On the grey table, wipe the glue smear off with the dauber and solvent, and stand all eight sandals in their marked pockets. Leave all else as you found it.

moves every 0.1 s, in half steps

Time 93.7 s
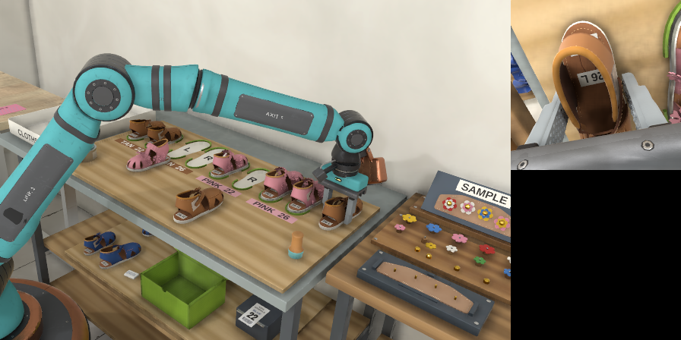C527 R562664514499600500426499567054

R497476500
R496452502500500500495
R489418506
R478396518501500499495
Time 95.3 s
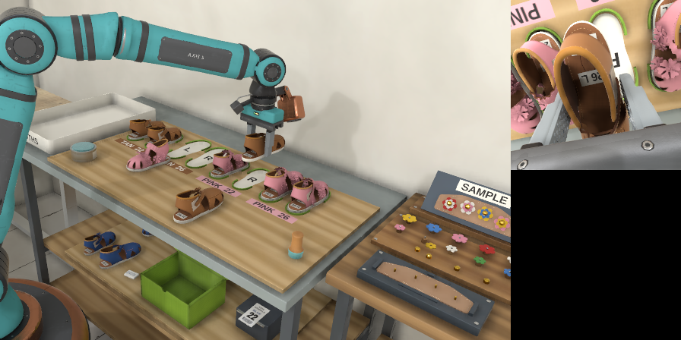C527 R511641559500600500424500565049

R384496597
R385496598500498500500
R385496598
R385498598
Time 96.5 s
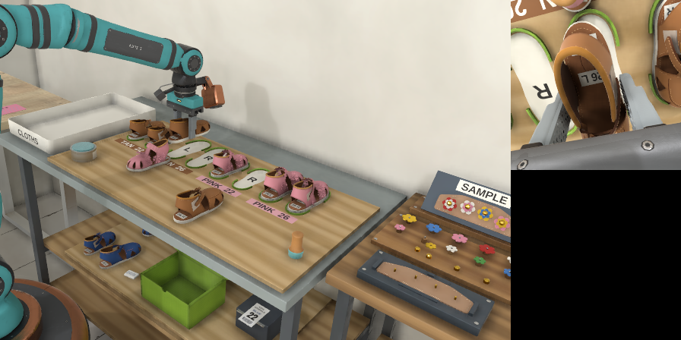C527 R457654605500600500423500564049

R496538502
R499516499
hold
hold
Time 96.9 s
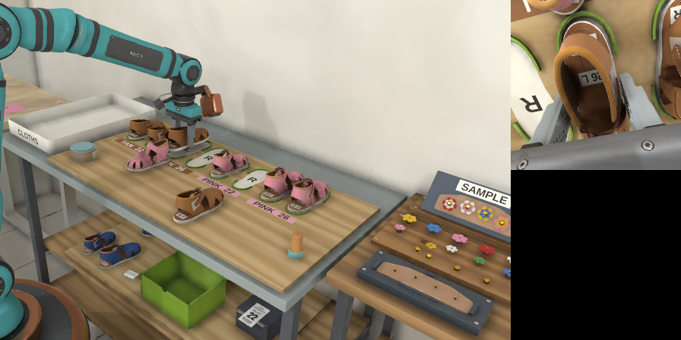C527 R457659605500600500423500564049

hold
hold
R501498499
R503498497
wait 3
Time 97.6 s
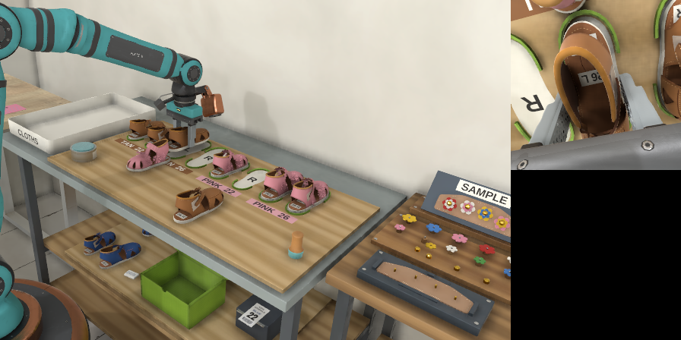C527 R457659605500600500423500564049

R499506499
R499514499
R499522499
R499522499
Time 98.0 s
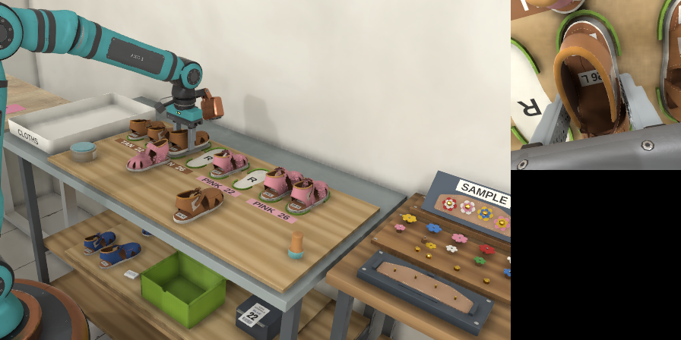C527 R457661605500600500423500564049

R499516499
R499508499
hold
R499498499500500500514
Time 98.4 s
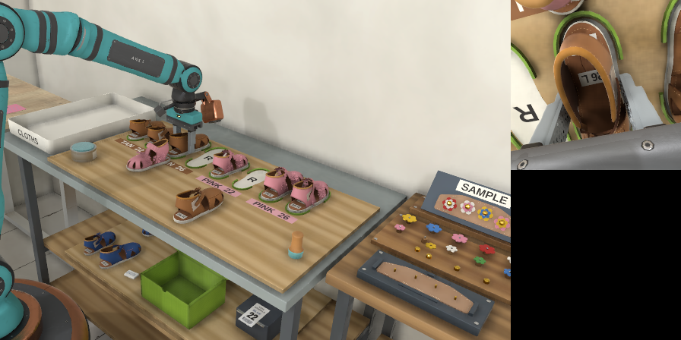C527 R457664605500600500423500564049

hold
hold
hold
R499494499
R499478499
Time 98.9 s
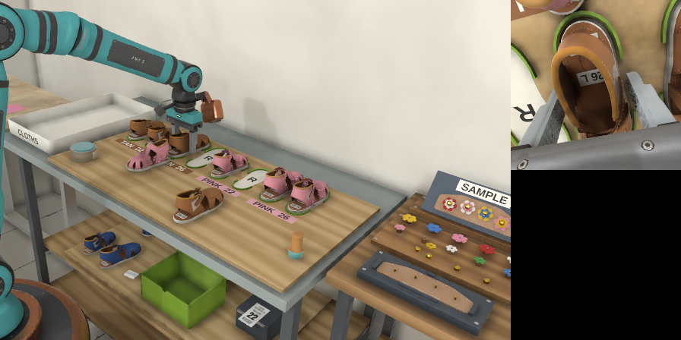C527 R457664605500600500423500564063

R499456499500502500500
R497424497500512500500
R493404493500528500500
R490408488500556500500
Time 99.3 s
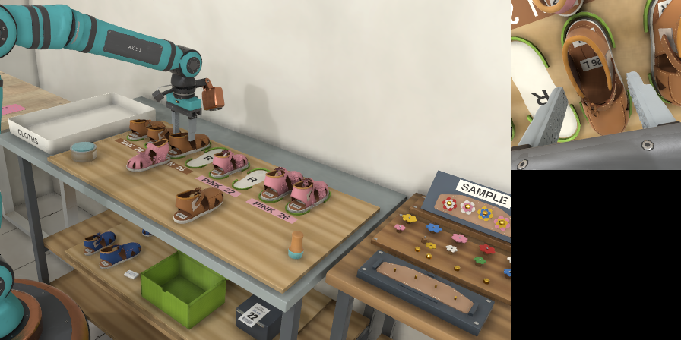C527 R457653605500600500428500569063

R485432484500582500511
R485456481500598500500
R482472481500602500500
R482480481500604500500
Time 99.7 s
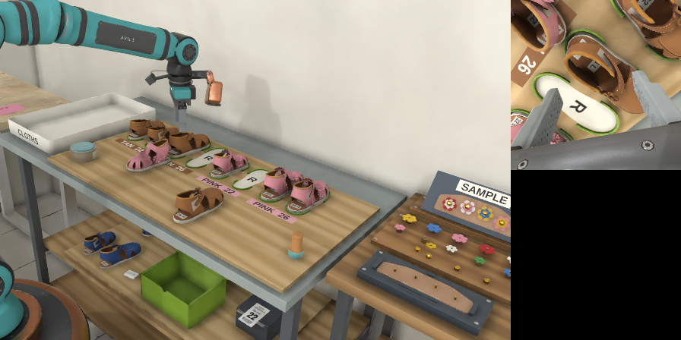C527 R454643601500600500482500598074

R482484481500604500500
R482486481500604500500
R482490481500602500500
R482492481500602500500
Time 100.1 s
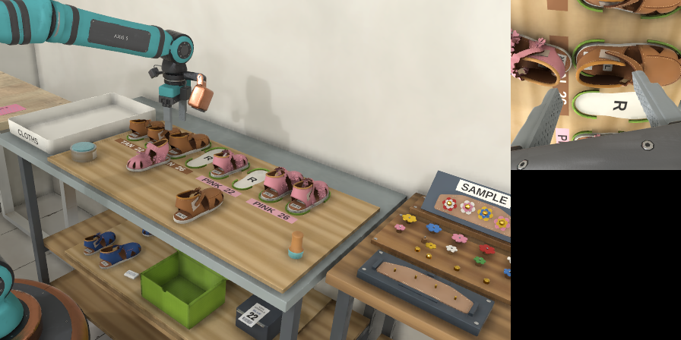C527 R451641598500600500538500593074

R482492481500602500500
R484494479499604501500
R482498481499604501500
R482498481500604500500
